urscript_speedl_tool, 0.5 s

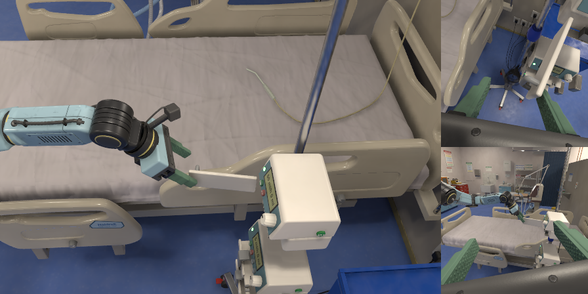R 44 503 -80, -25 7 97, 93 -25 26, 110. L -44 745 540, 62 77 13, 21 -1 -98, 69. Camera 1928, 3 78 62, 100 -4 0

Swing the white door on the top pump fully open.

speedl(in_tool([0.000, 0.000, 0.000, 0.00, 0.00, 0.00]), a=5) # right
rq_move(0) # right
speedl(in_tool([0.002, 0.005, -0.105, 0.00, 0.00, 0.00]), a=5) # left
rq_move(99) # left
